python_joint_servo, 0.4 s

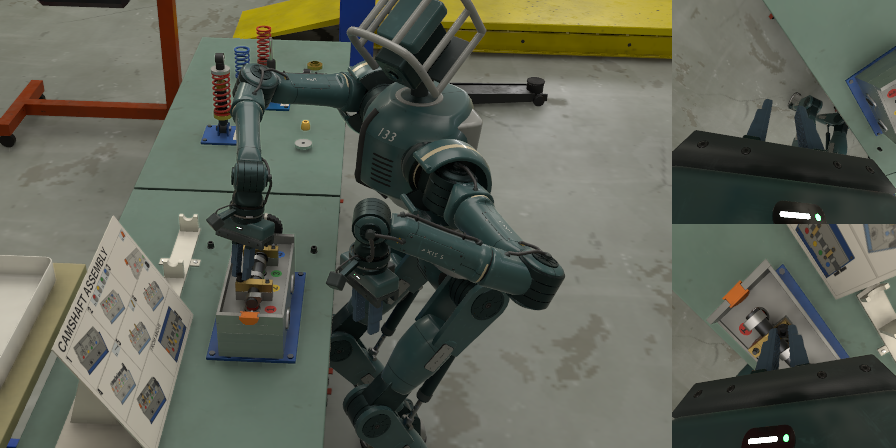R joints 106 -6 -105 76 -77 68 -144, 456 138 158, 15 14 -98, 69 -72 0, 14. L joints 103 97 -80 118 100 -111 39, 298 451 242, 0 0 -100, 30 -96 0, 33. Torso joints 325. Base. Camera 727 1570 1229, -26 -79 -55, -95 30 2
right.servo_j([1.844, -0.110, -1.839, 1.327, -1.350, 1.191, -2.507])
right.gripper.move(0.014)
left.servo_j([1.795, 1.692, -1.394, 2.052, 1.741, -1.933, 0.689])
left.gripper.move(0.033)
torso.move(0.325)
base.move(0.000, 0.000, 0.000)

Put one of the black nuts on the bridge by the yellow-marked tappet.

right.gripper.move(0.029)
